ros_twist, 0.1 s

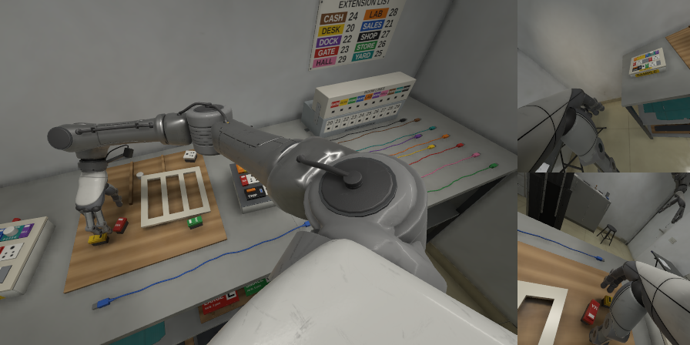R 667 -89 79, 0 -1 -100, -57 82 -1, 75, tips 11 6 134, 26 97 136, 7 97 135, -11 44 72. L 406 563 309, 0 0 -100, -100 0 0, 104, tips 9 10 133, 25 -112 135, 6 -113 135, -11 -113 131. Base. Head -52 46. Camera 104 -62 642, 42 -55 -72, -79 -61 0

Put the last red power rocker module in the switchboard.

right_twist: {linear: {x: -0.002, y: 0.005, z: -0.094}, angular: {x: 0.00, y: 0.00, z: -0.04}}
right_gripper: {position: 0.071}
right_thumb: {thumb_x: 0.004, thumb_y: 0.028, thumb_z: 0.000}
right_index: {index_x: 0.000, index_y: -0.027, index_z: 0.000}
right_middle: {middle_x: 0.002, middle_y: -0.034, middle_z: 0.000}
right_ring: {ring_x: 0.000, ring_y: 0.000, ring_z: 0.000}
left_twist: {linear: {x: 0.000, y: 0.000, z: 0.000}, angular: {x: 0.00, y: 0.00, z: 0.00}}
left_gripper: {position: 0.104}
left_thumb: {thumb_x: 0.000, thumb_y: 0.000, thumb_z: 0.000}
left_index: {index_x: 0.000, index_y: 0.000, index_z: 0.000}
left_middle: {middle_x: 0.000, middle_y: 0.000, middle_z: 0.000}
left_ring: {ring_x: 0.000, ring_y: 0.000, ring_z: 0.000}
cmd_vel: {linear: {x: 0.000, y: 0.000}, angular: {z: 0.00}}
head: {pan: 0.00, tilt: 0.00}
